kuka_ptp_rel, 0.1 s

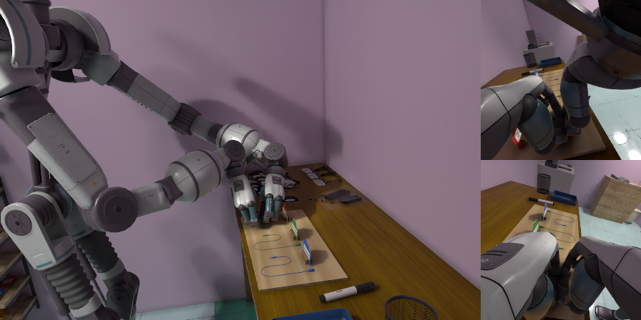R joints 30 -2 -50 83 -17 -113 139, 578 67 9, 28 9 -96, -3 -99 -10, 0, tips 22 47 133, 28 66 136, 9 56 79. L joints 48 33 -60 72 106 -61 -56, 599 68 10, -33 -26 -91, -28 94 -17, 0, tips 25 -46 132, 29 -69 134, 9 -54 91. Torso joints 563. Base. Camera 622 -949 535, -8 96 -28, 99 6 -8

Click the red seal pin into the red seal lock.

R: PTP_REL {A1 -0.16, A2 0.09, A3 -0.03, A4 0.26, A5 -0.06, A6 -0.10, A7 0.01}
L: PTP_REL {A1 0.13, A2 -0.15, A3 0.02, A4 -0.20, A5 -0.01, A6 -0.10, A7 0.01}
L: GRIP(3.3)
L: SET_index({index_x -1.5, index_y -0.8, index_z 0.0})
